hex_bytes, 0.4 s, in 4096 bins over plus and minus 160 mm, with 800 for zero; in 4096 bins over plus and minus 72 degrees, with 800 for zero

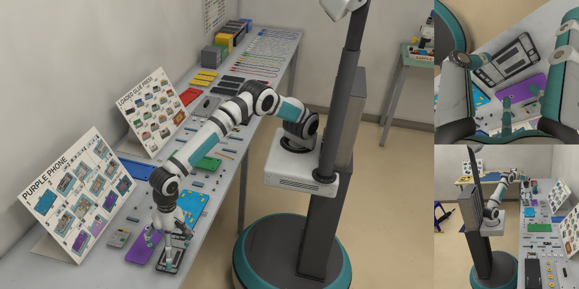R -146 962 838, 0 100 0, -97 0 23, 96, tips 0 -56 147, 112 -36 130, 33 46 146, -33 46 146, -113 -36 129. Base. Camera 1033, 0 57 82, 100 -1 0

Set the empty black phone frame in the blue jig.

8097FF8D8800800800646800800800800800800800800800800800800800800800800800800
